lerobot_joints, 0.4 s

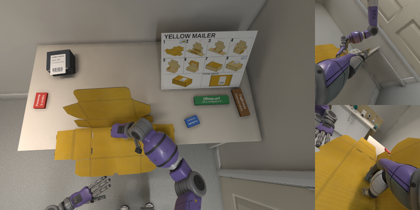R joints 71 24 -43 91 65 -75 -38, 524 -27 818, 6 -1 -100, 20 98 0, 22, tips 15 28 124, 21 64 125, 4 66 125, -12 66 122. L joints -3 23 0 106 107 -55 -103, 284 105 697, 29 -57 -77, -34 68 -64, 30, tips 55 -104 74, 27 -144 96, 4 -153 102, -18 -145 98. Torso joints 390. Base. Camera 362 -173 1721, 32 -4 -95, -8 -100 1
{"right_j1.pos": 71.0, "right_j2.pos": 24.1, "right_j3.pos": -43.0, "right_j4.pos": 91.4, "right_j5.pos": 64.8, "right_j6.pos": -75.2, "right_j7.pos": -38.1, "right_grip.pos": 23, "right_thumb_x.pos": 15.1, "right_thumb_y.pos": 27.8, "right_thumb_z.pos": 124.1, "right_index_x.pos": 20.9, "right_index_y.pos": 64.0, "right_index_z.pos": 124.8, "right_middle_x.pos": 3.9, "right_middle_y.pos": 66.0, "right_middle_z.pos": 125.4, "right_ring_x.pos": -12.4, "right_ring_y.pos": 65.7, "right_ring_z.pos": 121.9, "left_j1.pos": -3.5, "left_j2.pos": 22.8, "left_j3.pos": 0.2, "left_j4.pos": 105.9, "left_j5.pos": 106.6, "left_j6.pos": -54.9, "left_j7.pos": -103.2, "left_grip.pos": 31, "left_thumb_x.pos": 55.4, "left_thumb_y.pos": -103.8, "left_thumb_z.pos": 74.4, "left_index_x.pos": 26.6, "left_index_y.pos": -143.8, "left_index_z.pos": 96.4, "left_middle_x.pos": 4.2, "left_middle_y.pos": -153.2, "left_middle_z.pos": 102.4, "left_ring_x.pos": -17.6, "left_ring_y.pos": -144.6, "left_ring_z.pos": 97.6, "t1.pos": 389.6, "forward.pos": 0.0, "left.pos": 0.0, "turn_left.pos": 0.0}

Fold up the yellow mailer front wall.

{"right_j1.pos": 70.1, "right_j2.pos": 24.0, "right_j3.pos": -43.4, "right_j4.pos": 90.0, "right_j5.pos": 64.6, "right_j6.pos": -74.2, "right_j7.pos": -39.4, "right_grip.pos": 16, "right_thumb_x.pos": 15.7, "right_thumb_y.pos": 35.2, "right_thumb_z.pos": 122.5, "right_index_x.pos": 21.0, "right_index_y.pos": 61.5, "right_index_z.pos": 124.2, "right_middle_x.pos": 3.9, "right_middle_y.pos": 63.5, "right_middle_z.pos": 124.4, "right_ring_x.pos": -12.4, "right_ring_y.pos": 66.4, "right_ring_z.pos": 121.9, "left_j1.pos": 3.5, "left_j2.pos": 26.0, "left_j3.pos": -1.8, "left_j4.pos": 108.0, "left_j5.pos": 102.5, "left_j6.pos": -52.6, "left_j7.pos": -92.1, "left_grip.pos": 31, "left_thumb_x.pos": 55.4, "left_thumb_y.pos": -103.7, "left_thumb_z.pos": 74.4, "left_index_x.pos": 26.2, "left_index_y.pos": -143.3, "left_index_z.pos": 97.0, "left_middle_x.pos": 4.1, "left_middle_y.pos": -153.2, "left_middle_z.pos": 102.4, "left_ring_x.pos": -18.0, "left_ring_y.pos": -143.8, "left_ring_z.pos": 98.4, "t1.pos": 388.7, "forward.pos": 0.2, "left.pos": 0.0, "turn_left.pos": 0.0}
